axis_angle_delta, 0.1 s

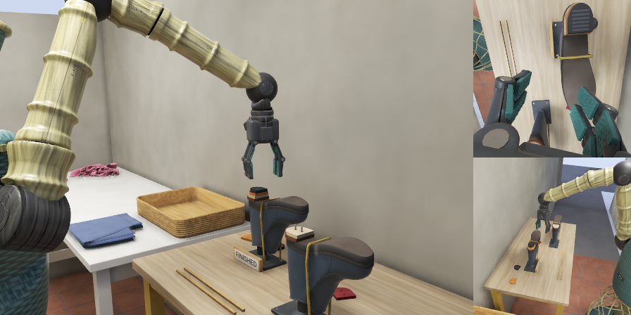R 653 -408 313, 0 0 -100, 75 -66 0, 71. Base. Camera -378 -1079 566, 79 59 -17, 59 -81 -3

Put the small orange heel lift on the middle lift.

position: 3.5 4.7 0.8; rotation: 0.00 0.00 -1.00 6.0
base: 0.0 0.0 0.0
